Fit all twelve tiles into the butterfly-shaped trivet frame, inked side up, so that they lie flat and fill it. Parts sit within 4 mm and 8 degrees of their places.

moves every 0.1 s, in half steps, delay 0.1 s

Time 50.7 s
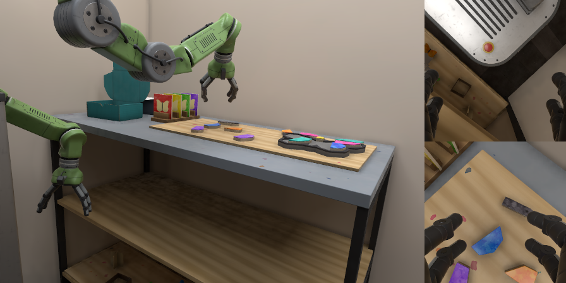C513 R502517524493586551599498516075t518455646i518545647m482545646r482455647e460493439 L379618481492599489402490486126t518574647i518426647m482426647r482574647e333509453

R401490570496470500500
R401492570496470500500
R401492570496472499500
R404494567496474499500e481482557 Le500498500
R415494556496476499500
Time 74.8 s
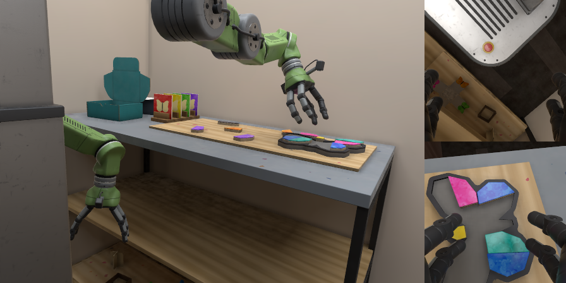C513 R570524459532583454429489430076t518454647i518546647m482546647r482454647e511478422 L422618444492599488402490483126t518574647i518426647m482426647r482574647e378508416

R395500546506484502500
R393500545507484503500e449490497 Le500502500
R393502545507484503500
R395502546507484503500
R395500546507484505500
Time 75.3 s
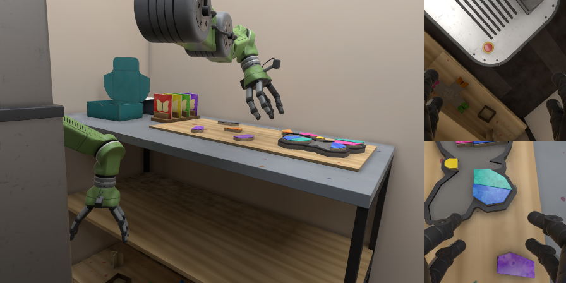C513 R541525472538586465441493419076t518454647i518546647m482546647r482454647e496478421 L422618444492599488402490483126t518574647i518426647m482426647r482574647e378508416

R395500546507484505500
R395500546507484505500
R395502546507482505500
R395510546507482503500
R398518545507484503500
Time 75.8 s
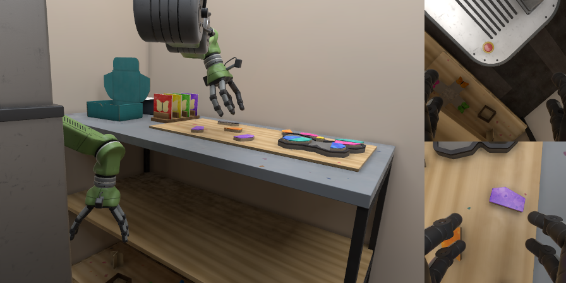C513 R513525486540589477456497410076t518454647i518546647m482546647r482454647e484476423 L422618444492599488402490483126t518574647i518426647m482426647r482574647e378508416

R411526538507486505500
R429528532505488504500
R451526521503492503500
R470518511503494503500
R488510504
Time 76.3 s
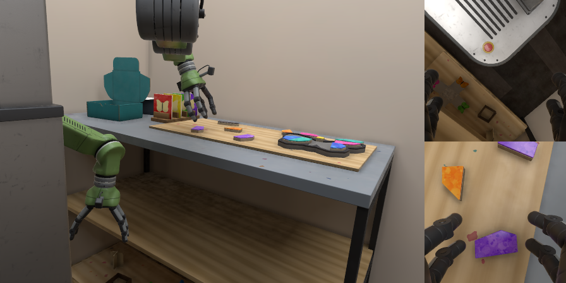C513 R493532495541590484465499406076t518454647i518546647m482546647r482454647e475476428 L422618444492599488402490483126t518574647i518426647m482426647r482574647e378508416

hold
hold
hold
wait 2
R501498496
hold
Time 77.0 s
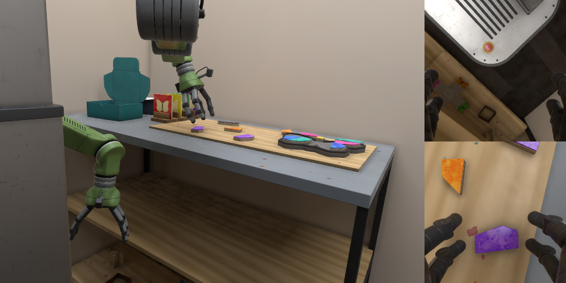C513 R493533496540591485466500406076t518454647i518546647m482546647r482454647e475477428 L422618444492599488402490483126t518574647i518426647m482426647r482574647e378508416

hold
hold
R501518496
R502536494503500499500
R502536494
R500526496
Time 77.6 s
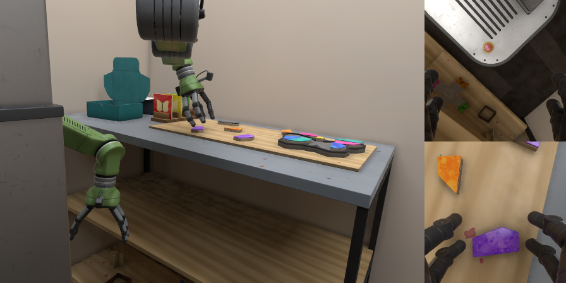C513 R493537495540590486466500406076t518454647i518546647m482546647r482454647e475479428 L422618444492599488402490483126t518574647i518426647m482426647r482574647e378508416

R499514497
hold
hold
Rt500503500i500497500m500497500r500503500
Rt500505500i500495500m500495500r500505500
R501496496t500505500
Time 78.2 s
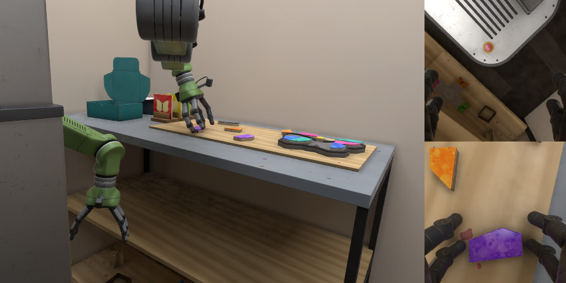C513 R493541495540590486466501406073t518456647i518545647m482545647r482455647e475481427 L422618444492599488402490483126t518574647i518426647m482426647r482574647e378508416

Rt500505500i500495500m500495500r500505500
Rt500501500i500498500m500498500r500502500
Rt500505499i500493499m500492499r500508499
Ri500493499
Rt500505499i500493499m500491499r500509499
Rt500499500i500502500m500498500r500503500
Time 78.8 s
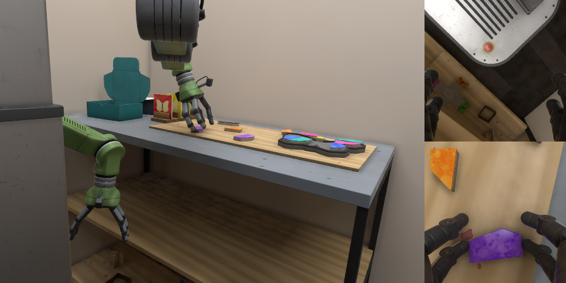C513 R493541495540590486466501406057t518463646i518536646m482540646r482460646e475481427 L422618444492599488402490483126t518574647i518426647m482426647r482574647e378508416

R499498497t500498501
Ri500504501m500497500r500504500
hold
Rm500496500r500505500
Rm500495500r500506500
hold
R501496498m500494500r500506500
R501484498r500507500
